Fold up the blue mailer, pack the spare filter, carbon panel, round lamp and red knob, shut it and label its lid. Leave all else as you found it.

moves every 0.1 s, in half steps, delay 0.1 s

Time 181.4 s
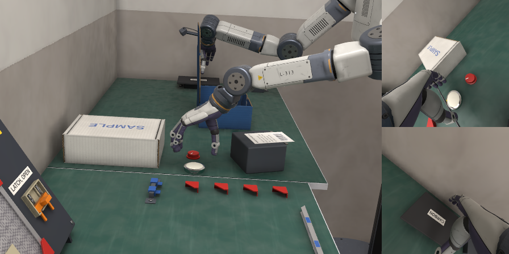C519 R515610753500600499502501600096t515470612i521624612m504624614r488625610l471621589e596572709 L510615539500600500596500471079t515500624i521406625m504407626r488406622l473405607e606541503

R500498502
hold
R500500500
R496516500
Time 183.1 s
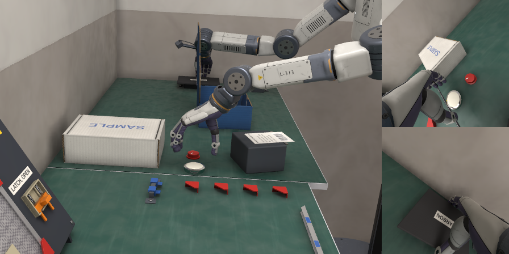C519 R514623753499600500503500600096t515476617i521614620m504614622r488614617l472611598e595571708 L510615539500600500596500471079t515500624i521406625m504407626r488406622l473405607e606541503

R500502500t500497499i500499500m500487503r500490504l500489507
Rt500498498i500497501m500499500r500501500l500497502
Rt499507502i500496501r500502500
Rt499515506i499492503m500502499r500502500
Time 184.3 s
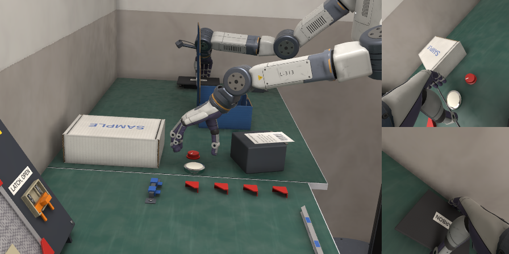C519 R515621752500600500500500600096t516480619i521612621m504610624r488611620l472602604e597573708 L510615539500600500596500471079t515500624i521406625m504407626r488406622l473405607e606541503

R537452457504474503500
R546466448505466505500
R549476441505462505500
R547478440505460505500t496509502m501494501
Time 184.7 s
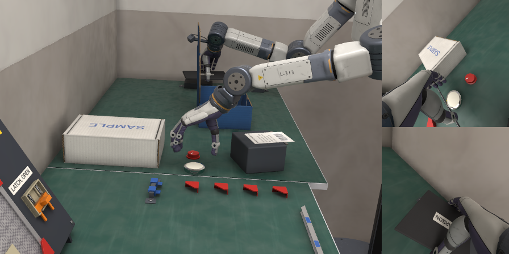C519 R523613742496600503478496598096t516480619i521612621m504610624r488611620l472602604e612584707 L510614539500600500596500471079t515500624i521406625m504407626r488406622l473405607e606541503

R543480438507460505500
R540480435507462505500
R538480431505462505500
R535480429505462505500e562516510
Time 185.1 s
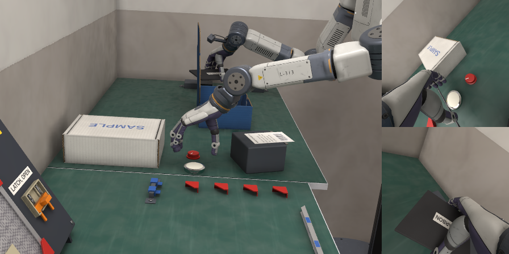C519 R531609729490599506452490587096t515480619i522611621m505610624r488611619l472602604e627590707 L510614539500600500596500471079t515500624i521406625m504407626r488406622l473405607e606541503

R533480427505462505500
R529482426505462505500
R526482420505460505500
R524482416505460505500
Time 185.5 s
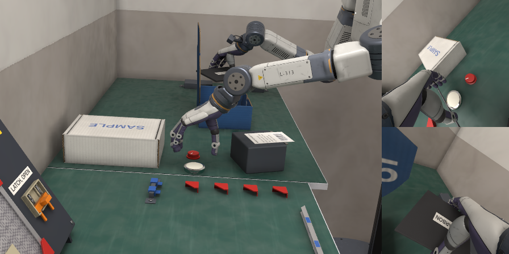C519 R537605713485599507430484570096t515480619i522611621m505610624r488611619l472602604e638592709 L510615539500600500596500471079t515500624i521406625m504407626r488406622l473405607e606541503

R519484413505462505500
R515486409505462505500t498508502i500485505m500494501r500495502e519500506
R510486406505462505500
R508486404505462505500
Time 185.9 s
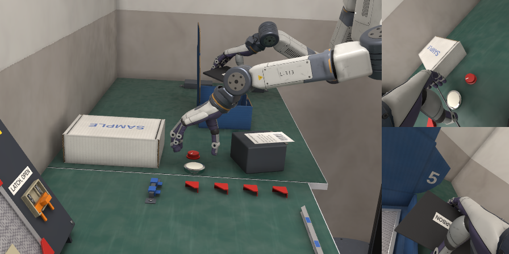C519 R540601694479598506415479548096t515479619i522611621m504610624r488610620l472602604e642593709 L510614539500600500596500471079t515500624i521406625m504407626r488406622l473405607e606541503

R503488397505462505500
R499490393505462505500
R492492388505462505500
R488496389505462505500e468500482
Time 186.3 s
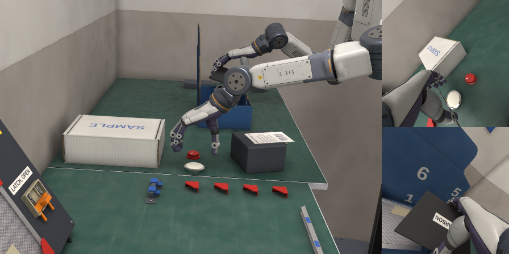C519 R540599672474596503406474522096t515479618i522611622m504610624r488610620l472602604e640594706 L510614539500600500596500471079t515500624i521406625m504407626r488406622l473405607e606541503

R480502392504464503500e459498479
R475508400504468503500e459498475
R482506436500480504500
R493502475
